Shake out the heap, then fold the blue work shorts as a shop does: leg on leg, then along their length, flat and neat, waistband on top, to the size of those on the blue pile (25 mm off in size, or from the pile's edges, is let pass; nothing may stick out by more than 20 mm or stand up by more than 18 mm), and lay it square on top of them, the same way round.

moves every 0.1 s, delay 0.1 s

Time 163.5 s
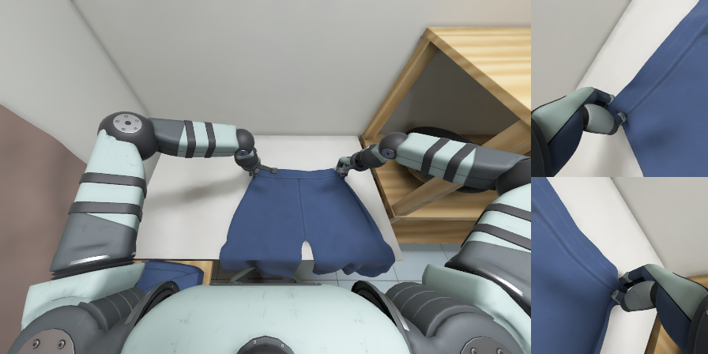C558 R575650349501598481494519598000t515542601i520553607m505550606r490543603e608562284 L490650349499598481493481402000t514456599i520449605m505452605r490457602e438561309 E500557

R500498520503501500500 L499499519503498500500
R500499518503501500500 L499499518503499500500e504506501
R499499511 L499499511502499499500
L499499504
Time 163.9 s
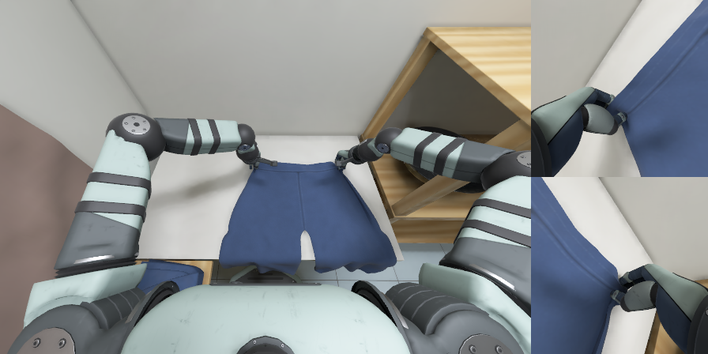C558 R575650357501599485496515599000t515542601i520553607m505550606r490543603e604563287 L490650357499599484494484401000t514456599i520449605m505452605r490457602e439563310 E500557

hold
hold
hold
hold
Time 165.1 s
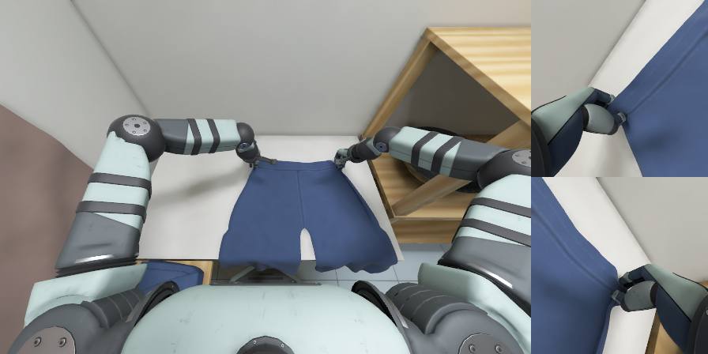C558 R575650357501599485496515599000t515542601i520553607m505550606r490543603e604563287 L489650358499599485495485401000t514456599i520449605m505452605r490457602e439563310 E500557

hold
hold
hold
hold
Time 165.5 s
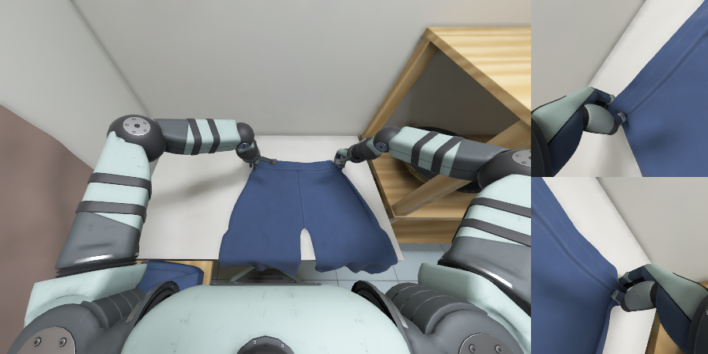C558 R575650357501599485496515599000t515542601i520553607m505550606r490543603e604563287 L489650358499599485495485401000t514456599i520449605m505452605r490457602e439563310 E500557

hold
hold
hold
hold
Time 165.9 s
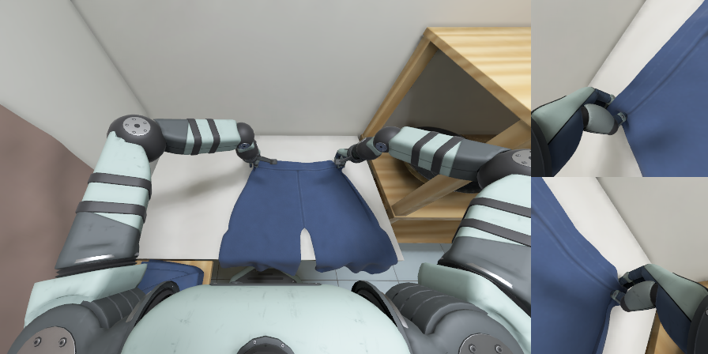C558 R575650357501599485496515599000t515542601i520553607m505550606r490543603e604563287 L489650358499599485495485401000t514456599i520449605m505452605r490457602e439563310 E500557

R500499500 L499499500
R500499506502500500500 L500500506502500500500
R500500512503501500500 L500500513
R500500516503501500500 L500500516503499500500
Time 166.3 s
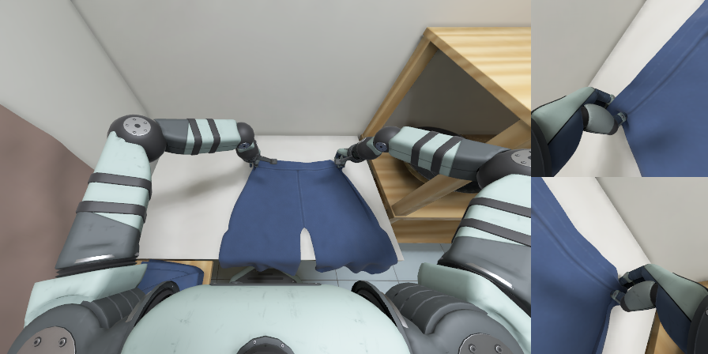C558 R575650359500599486496514599000t515542601i520553607m505550606r490543603e604563289 L490650360499599486495486401000t514456599i520449605m505452605r490457602e440563310 E500557

R500499517503501500500e492507509 L500499516503499500500
R499499517503501500500 L499499516503499500500
R499499516503501500500 L499499516503499500500
R499498516503501500500 L499500516503499500500
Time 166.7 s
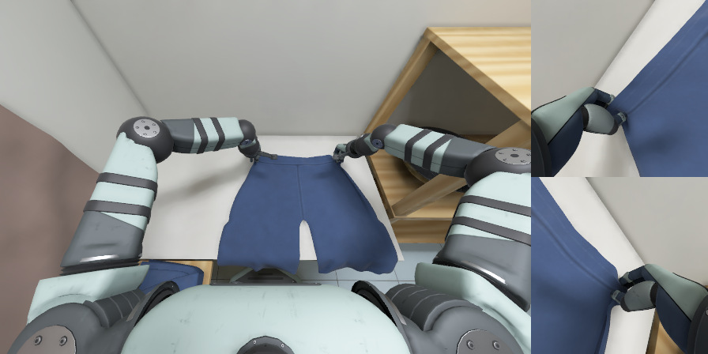C558 R575650366500599490497510599000t515542601i520553607m505550606r490543603e600565291 L490650367499599490496490401000t514456599i520449605m505452605r490457602e443565310 E500557

R499499516503501499500 L499500516503499500500
R499499516503501500500 L499500516503499500500
R499499516503501500500 L500499516503499499500
R500499515503501500500 L499499515503499499500
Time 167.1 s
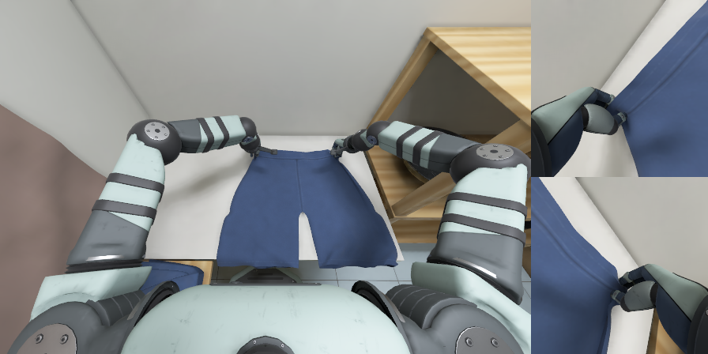C558 R575650373500600493499507600000t515542601i520553607m505550606r490543603e598566294 L490650373499600493497493400000t514456599i520449605m505452605r490457602e446566310 E500557

R499499515503501500500 L499499516503499500500
R499498516503501500500 L499500516503499500500
R499499516503500500500 L499500516503499500500
R500499516503500499500 L499499516503499500500
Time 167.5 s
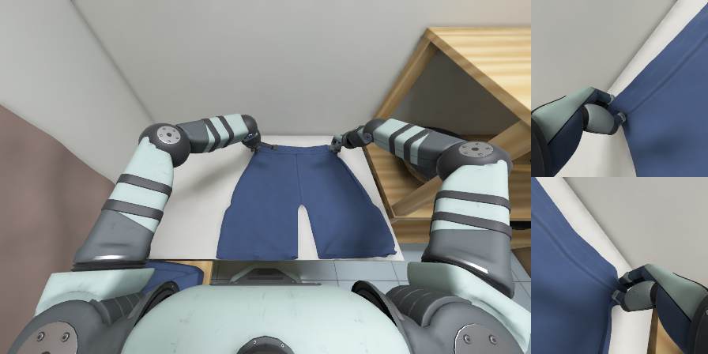C558 R575650381500600497500503600000t515542601i520553607m505551606r490543603e593569298 L490651381500600497498497400000t514456599i520449605m505452605r490457602e450569310 E500557

R499499514503501499500 L499499514502499500500
R499498509 L499499508
L499499502501500500500
hold
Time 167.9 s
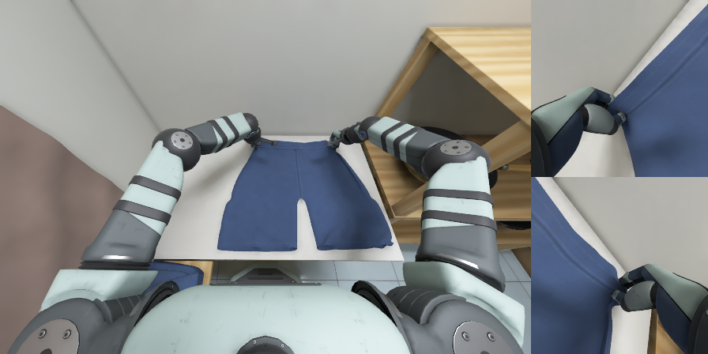C558 R575651386500600500501500600000t515542601i520553607m505551606r490543603e590570299 L490651386499600499499499400000t514456599i520449605m505452605r490457602e454571310 E500557

hold
hold
hold
R500501500499500500500 L499501500499500500500
R499503500497500500500 L499503500497500499500
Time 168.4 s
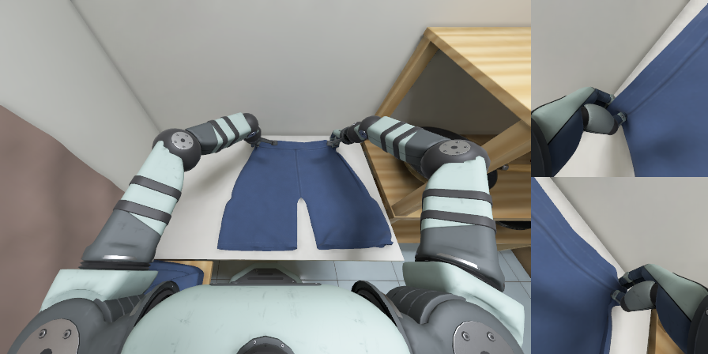C558 R575650386500600500501500600000t515542601i520553607m505551606r490543603e589570300 L490651386499600500499500400000t514456599i520449605m505452605r490457602e454572310 E500557

R499504501496500500500 L499504501497500500500
R499503501497500500500t504528480m499485493 L498504501497500500500i496525487
Rt502517490i497481492m498493496r499507501 L499502500498500500500t502487492i497516493m498505496r499494501
Rt499490501i498501498m498508499r499516501 Lt499513503i498497499m498490499r499486501
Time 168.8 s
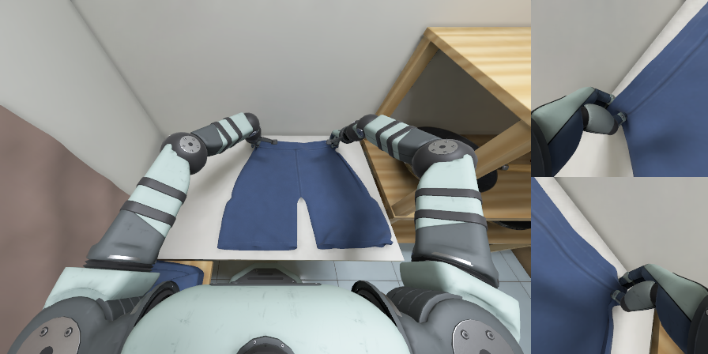C558 R575652387500600496501504600000t515542601i520553607m505551606r490543603e586571301 L490652387500600495499495400000t514456599i520449606m505452605r490456602e458574309 E500557

Rt498470504i498515499m499517500r500525500 Lt499533505i499483500m499483500r500478500
R499499499t499465504i499518499m500517500r501518499 Lt499538505i498481500m500482500r501484499
Rm500513500 Li498485500m500486500r501490499
Rt500490500i500506500m500505500r500505499 Lt500511500i499494500m500493500r500493499
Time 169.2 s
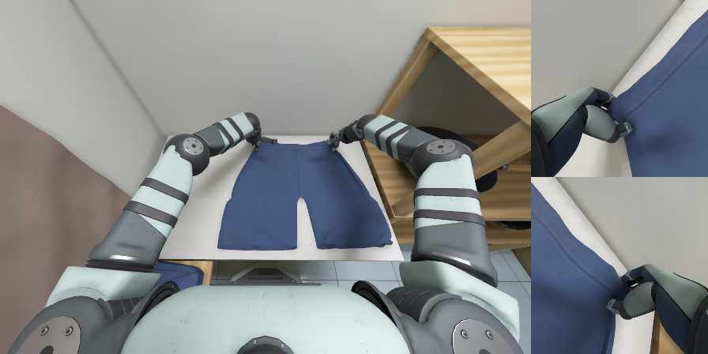C558 R575652387500600496501504600041t513514605i518567605m503567605r490566603e586572302 L490652387500600495499495400040t513487604i519433606m504434605r490436603e458575309 E500557

Ri500501500m500502500 Lt500502500i499499500
Lt500499500
hold
Rt500499500i500501500m500502500r500502500 Lt500501500i500499500m500499500r500498500
Rt500497500i500503500m500503500r500503500 Lt500503500i500497500m500497500r500497500
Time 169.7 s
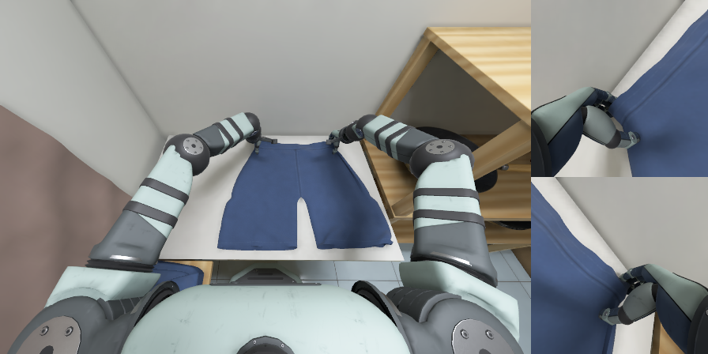C558 R575653387500600496501504600050t513508605i518570605m503570605r489570602e586572302 L490653387500600495499495400050t512492604i517430605m504430605r490430602e458575309 E500557

R500498499t500499500i500502500m500502500r500502500 L499498499t500501500i500499500m500499500r500498500
Rt500496500i500504500m500504500r500504500 Lt500504500i500496500m500496500r500496500
R499498500t500498500i500502500m500502500r500502500 L499498499t500501500i500499500m500498500r500498500
R499498500t500495500i500504500m500506500r500505500 Lt500504500i500496500m500495500r500496500
